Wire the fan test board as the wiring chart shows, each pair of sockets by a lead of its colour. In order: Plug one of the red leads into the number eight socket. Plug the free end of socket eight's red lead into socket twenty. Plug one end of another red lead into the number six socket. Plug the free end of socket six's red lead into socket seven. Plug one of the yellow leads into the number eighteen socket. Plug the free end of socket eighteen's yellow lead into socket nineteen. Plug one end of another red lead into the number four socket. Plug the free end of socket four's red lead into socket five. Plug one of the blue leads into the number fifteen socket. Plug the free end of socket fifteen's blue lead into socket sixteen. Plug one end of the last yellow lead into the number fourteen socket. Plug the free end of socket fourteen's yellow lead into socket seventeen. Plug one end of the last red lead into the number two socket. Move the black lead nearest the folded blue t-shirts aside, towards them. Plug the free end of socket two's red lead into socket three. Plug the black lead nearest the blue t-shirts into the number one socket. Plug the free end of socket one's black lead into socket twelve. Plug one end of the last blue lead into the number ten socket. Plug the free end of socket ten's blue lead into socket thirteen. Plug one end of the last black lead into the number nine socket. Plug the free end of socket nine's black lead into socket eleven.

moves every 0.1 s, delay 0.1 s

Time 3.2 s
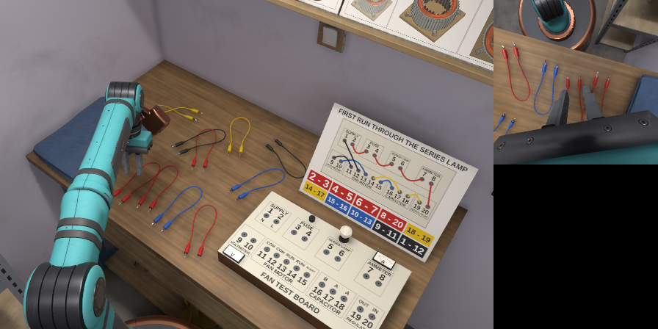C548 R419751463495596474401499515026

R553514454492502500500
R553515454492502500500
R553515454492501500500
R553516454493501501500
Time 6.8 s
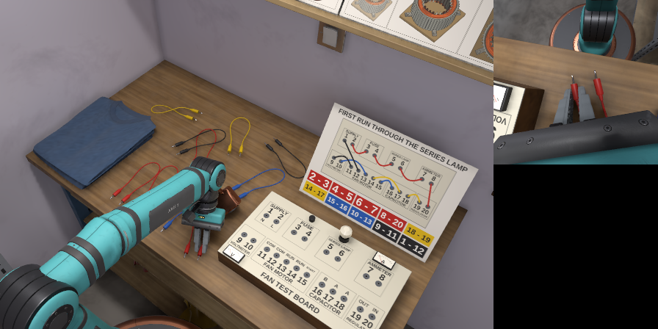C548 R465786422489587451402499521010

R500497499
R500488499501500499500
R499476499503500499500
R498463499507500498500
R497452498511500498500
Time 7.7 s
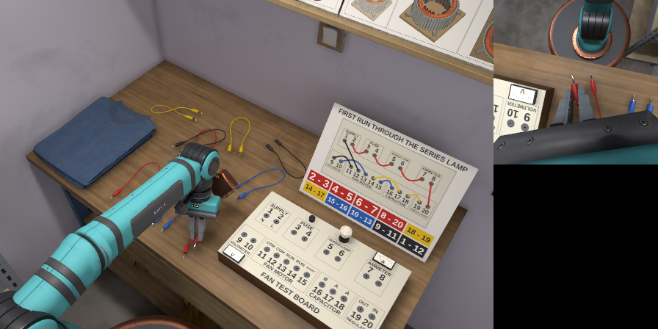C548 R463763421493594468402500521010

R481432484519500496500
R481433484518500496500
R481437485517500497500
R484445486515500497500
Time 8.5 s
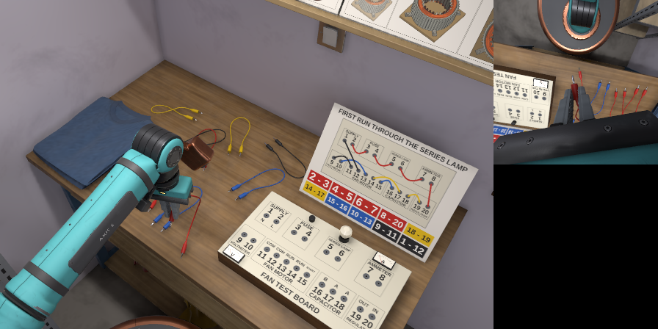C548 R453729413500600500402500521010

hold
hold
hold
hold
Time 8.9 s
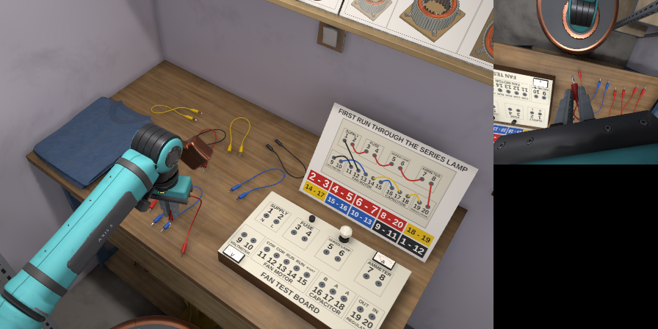C548 R453729413500600500402500521010

R501500500
hold
R501500500
hold
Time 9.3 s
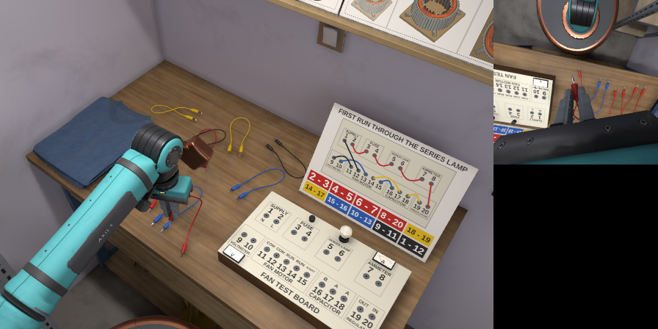C548 R453729413500600500402500521010

hold
hold
R508482498502502500500
R517463496504505499500
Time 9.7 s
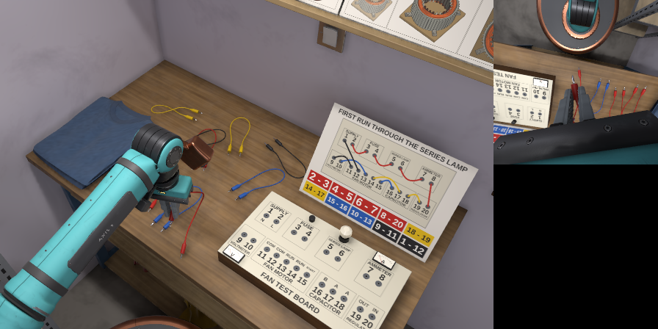C548 R453729413500600500402500521010

R525447494506507499500
R530441493507508498500
R535441491507508497500
R540445490507508497500
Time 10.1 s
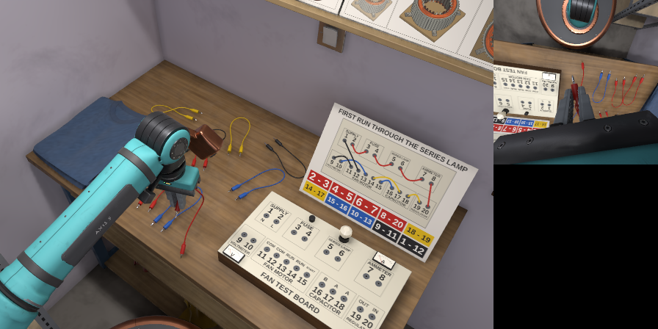C548 R461712411501600507404499528010

R547455488507508497500
R553466486507507497500
R560476484507508497500
R565484482507508497500
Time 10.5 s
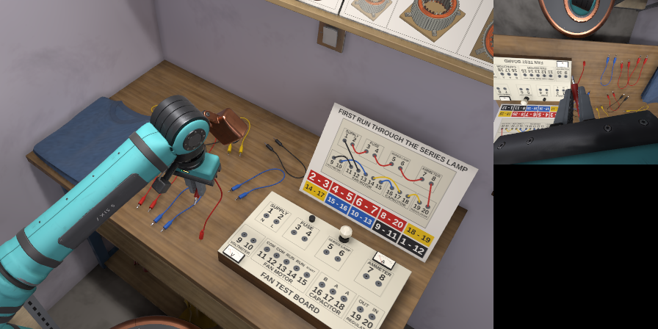C548 R474699408505599515406499535010

R569490481506508496500
R570494481506508496500
R570497480506508496500
R570500480507508495500
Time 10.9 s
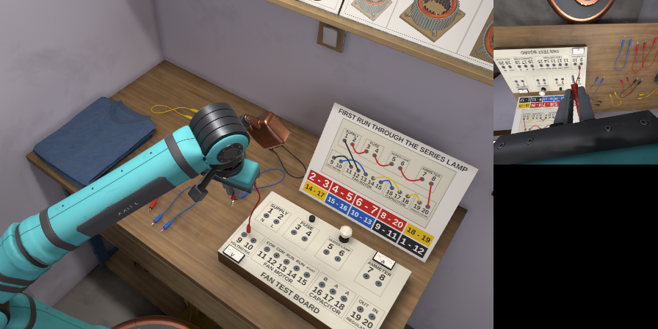C548 R498694401510597523411499545010

R570504480507508495500
R569509481507508495500
R567518482507509495500
R563528485507509495500
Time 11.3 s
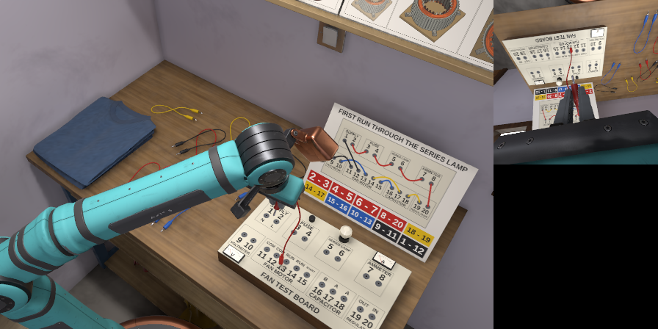C548 R518695396516594529414499551010

R553541489508509494500
R543551493509508493500
R538557496509508492500
R537558497509508492500
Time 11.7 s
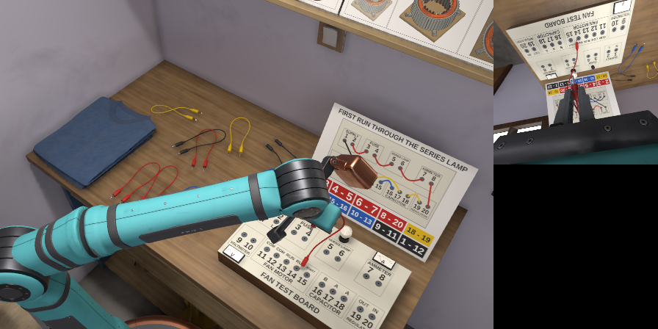C548 R537707392525590535420499559010

R541557497509509492500
R544555498509509492500
R548552497509509492500
R550550497508508491500
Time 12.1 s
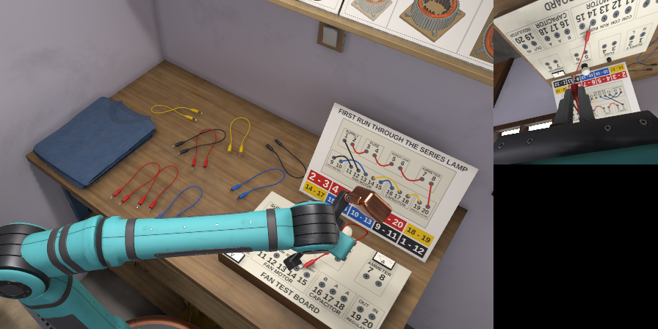C548 R552728391537583542426499568010

R551548497508508491500
R552548497508508491500
R549546498508509491500
R545545498507508492500
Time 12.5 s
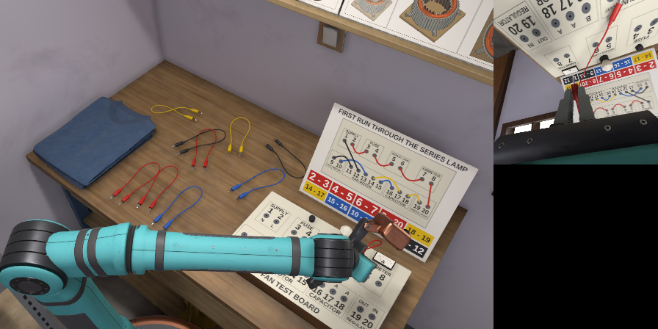C548 R569744390549575545432499574010

R536541500505507493500
R528537502504505494500
R519532504
R511526504
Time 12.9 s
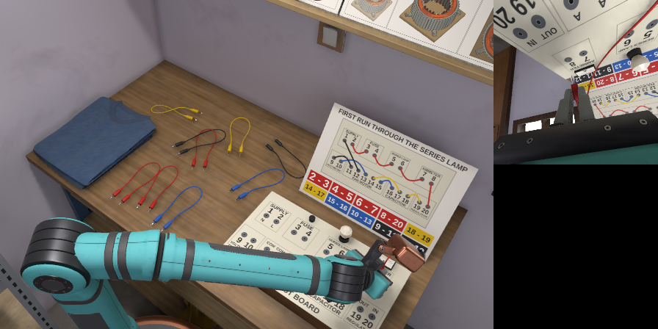C548 R582757390557568546438500578010

R505518503
hold
R500502500
hold
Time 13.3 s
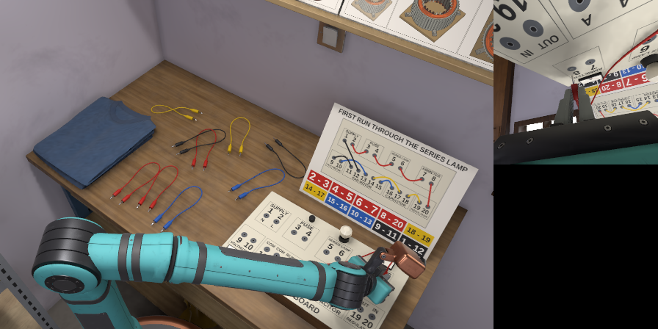C548 R584763391558567546438500579010

hold
hold
hold
R498498499
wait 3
R499498499500500500505
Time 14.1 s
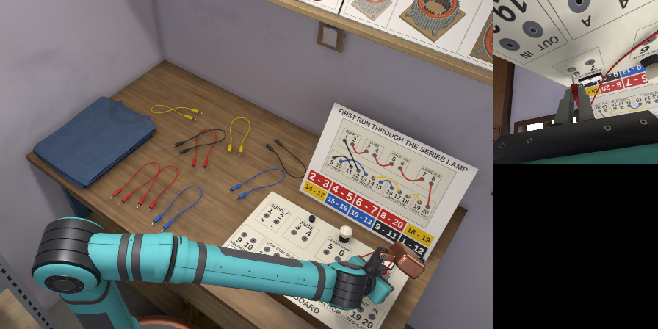C548 R584763391558567546439500579010

R499500499
R499502499
R500505500
R500506500
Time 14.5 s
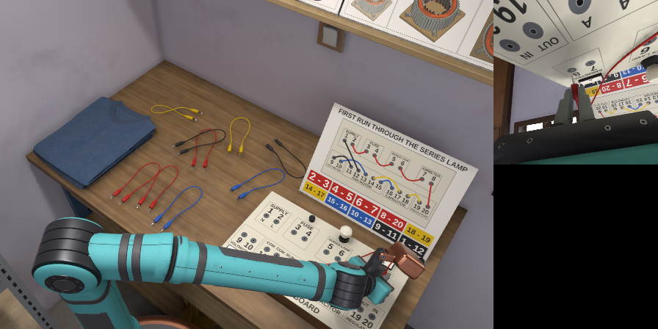C548 R584764391558567545439500579011

R500506500
R499506500
R498505499
R496503497
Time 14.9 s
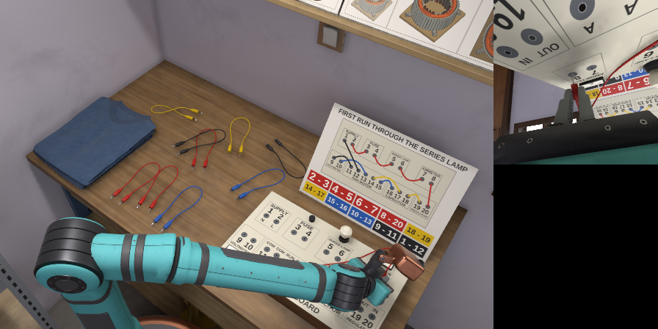C548 R584766391558567545439500579011

R494501495
R493500494
R494501495500500500500
R496504497
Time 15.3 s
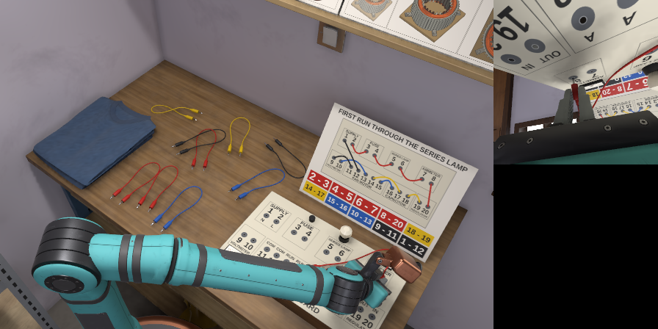C548 R583767390559567546439500579011

R498506498
R499508499
R500508499
R500508500
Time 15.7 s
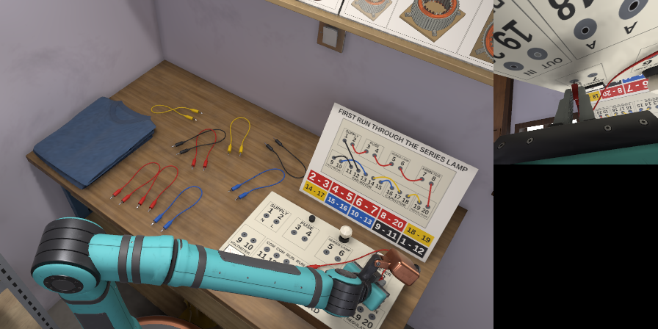C548 R582769390559566546438500579011

R500510500
hold
hold
hold
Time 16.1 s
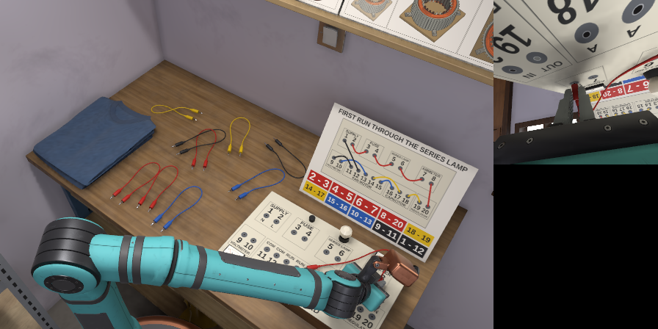C548 R582770390559566546439500579011

hold
R499499499500500500500
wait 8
R499498499500500500510
hold
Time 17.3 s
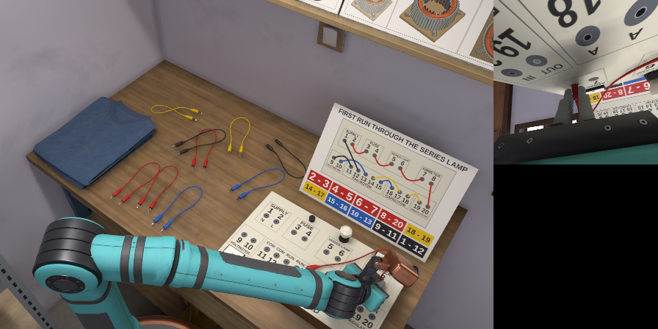C548 R582770390559566546438500579011

hold
hold
R497494498
R493485494499500501500
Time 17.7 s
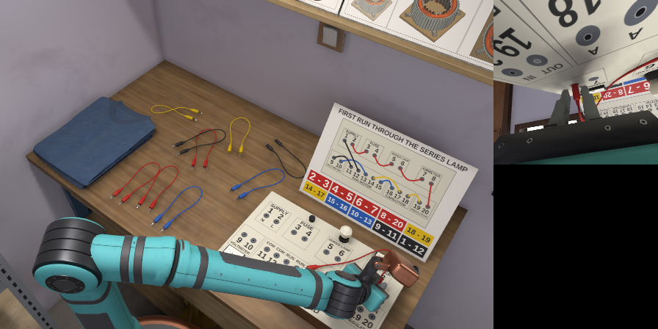C548 R582770390559566546438500579021

R489476493497502504500
R488470493493504509500
R488469494490506513500
R490470495488507516500
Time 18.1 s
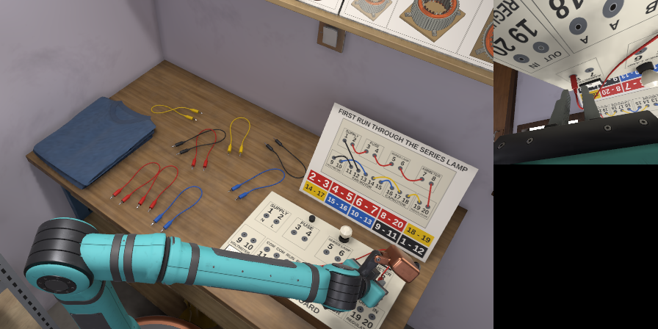C548 R579763388556571542440499580021

R490471495487508518503
R490471497487509519500
R488473498488509519504
R484475501488509519500
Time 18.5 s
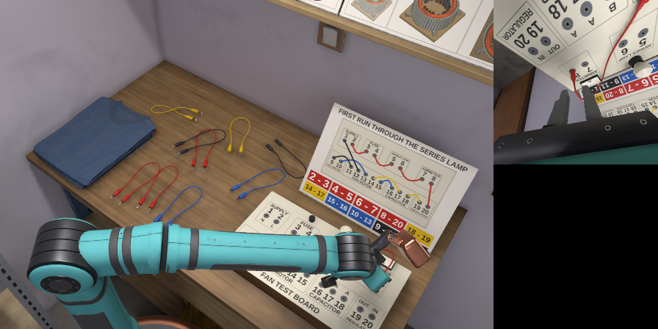C548 R576753388541588525449499586025

R479479504489509520500
R474484507489509520500
R470491509490508520500
R468498510490508521500
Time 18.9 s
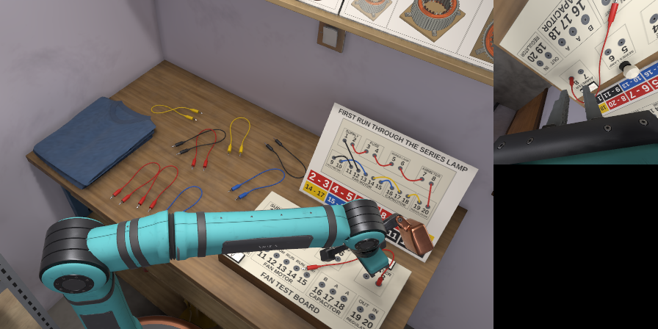C548 R568747390522597510458500591025

R468503511491508521500
R468506512491508522500
R468508512492508522500
R468510512493508522500
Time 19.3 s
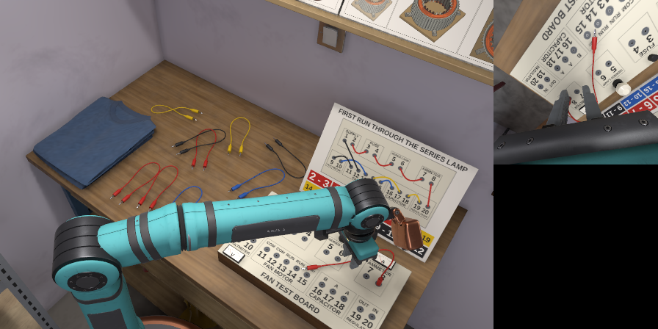C548 R558749394498600499467500595025

R468511512493508522500
R468512512494508523500
R470514512495508523500
R473517511495508523500
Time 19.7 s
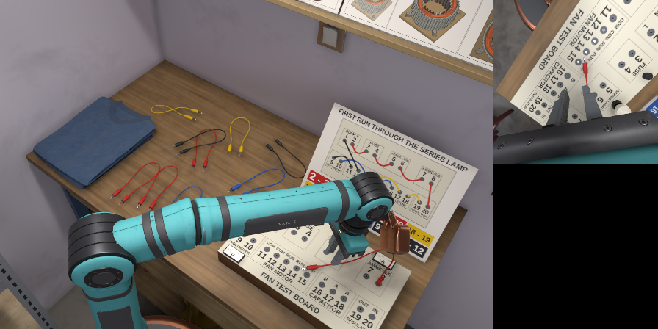C548 R548753398473596493477500597025

R477521509496507521500
R480525507497506518500
R485523505499504513500
R491514503
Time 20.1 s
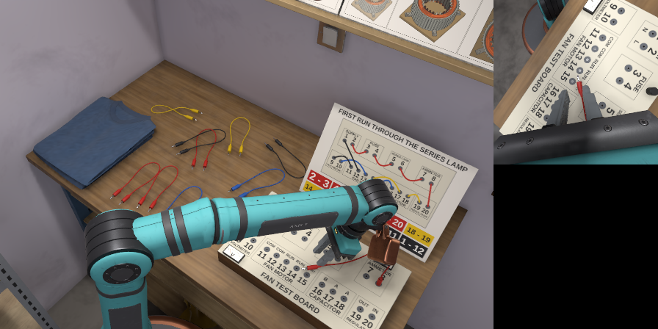C548 R542759400455589492484500599025

R496506501500501503500
hold
hold
hold
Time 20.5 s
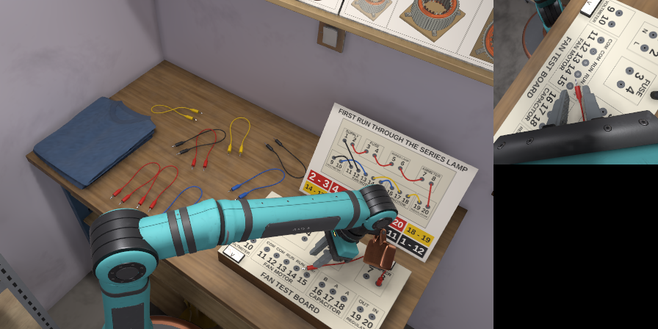C548 R541762401451587492485500599025

R499508500
R499516500
R500521500
R500520499
R499517499
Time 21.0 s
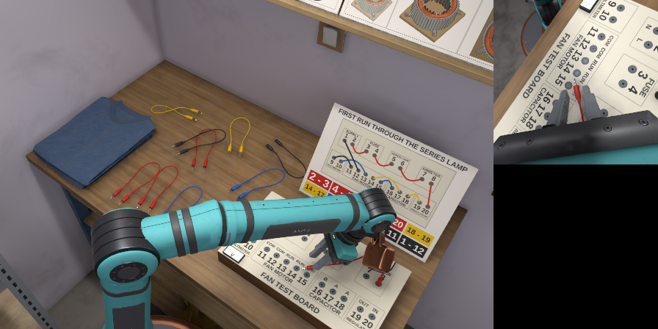C548 R541767401451587493485500599025

R499514499
R499509499
hold
hold
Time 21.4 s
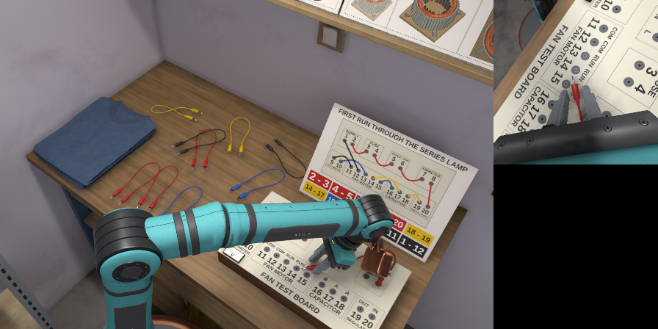C548 R541772401451587493485500599025

hold
R499499500500500501475
hold
hold
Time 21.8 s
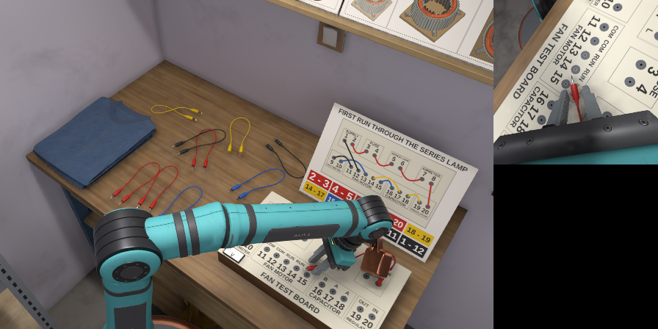C548 R541772401451587492485500599012

hold
R499498499
R499491499
R499483499
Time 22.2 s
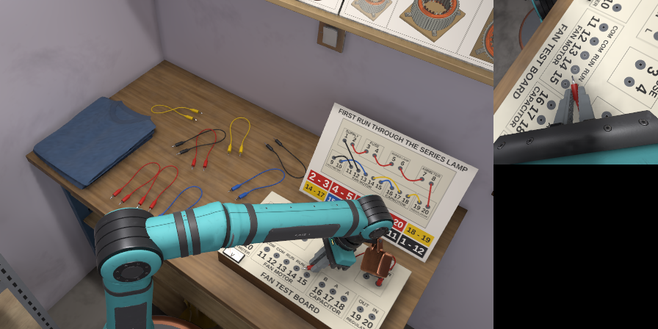C548 R541772401450587492485500599010

R499474499
R499471499
R499477499
hold
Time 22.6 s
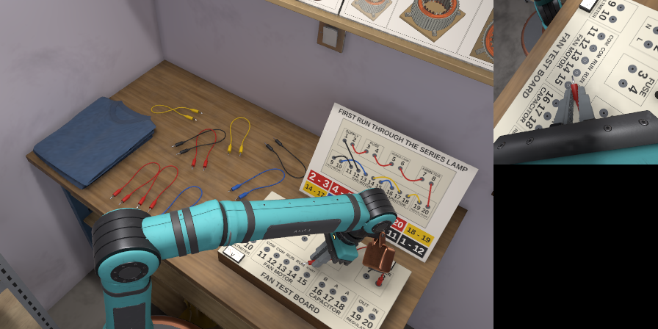C548 R541765401450586492485500599010

hold
hold
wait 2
R503491494502498493500
R507483489503495486500
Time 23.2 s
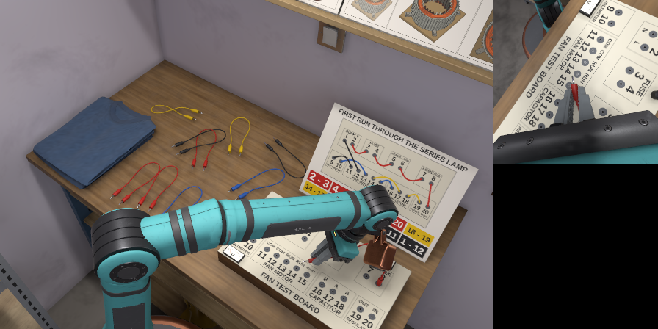C548 R542763401451587492485500599010

R511477484504493480500
R513477481505492478500
R514481477505492478500
R515486474506492479500
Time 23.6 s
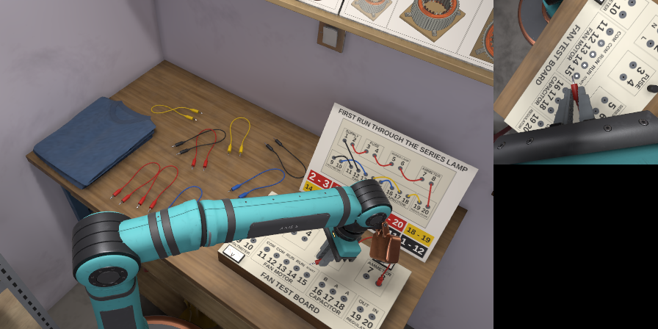C548 R546756395473596494476499597010

R516490472506492479500
R516494471506492479500
R516496471507492478500
R516497471508492478500
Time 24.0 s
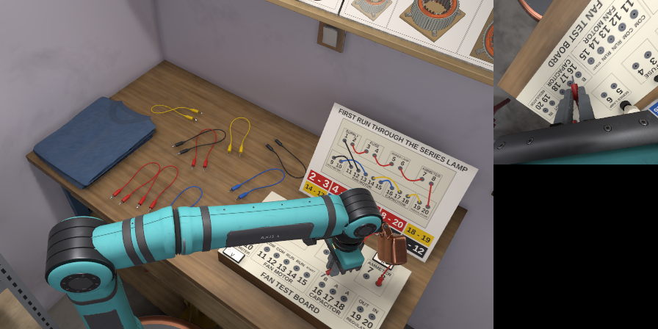C548 R550753387493600498468499595010

R516498471508492479500
R516499471508492479500
R516501471509492480500
R515501471510492480500
